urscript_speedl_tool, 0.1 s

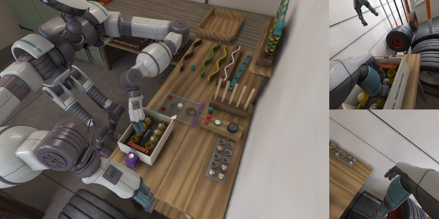R -116 597 171, -1 100 0, 90 1 -44, 119, tips 21 -14 152, 30 130 154, 6 130 155. L -145 800 521, 2 99 -14, -31 14 94, 14, tips 21 -34 153, 23 -83 155, 9 -54 90. Base. Camera 880, -1 78 63, 100 2 0

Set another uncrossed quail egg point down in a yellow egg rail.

speedl(in_tool([0.000, 0.000, 0.000, 0.00, 0.00, 0.00]), a=5) # right
rq_move(0) # right
set_thumb([0.000, 0.000, 0.000]) # right
set_index([0.000, 0.000, 0.000]) # right
set_middle([0.000, 0.000, 0.000]) # right
speedl(in_tool([0.000, 0.000, 0.000, 0.00, 0.00, 0.00]), a=5) # left
rq_move(224) # left
set_thumb([0.000, 0.000, 0.000]) # left
set_index([0.000, 0.000, 0.000]) # left
set_middle([0.000, 0.000, 0.000]) # left
set_base([0.000, 0.000, 0.00])
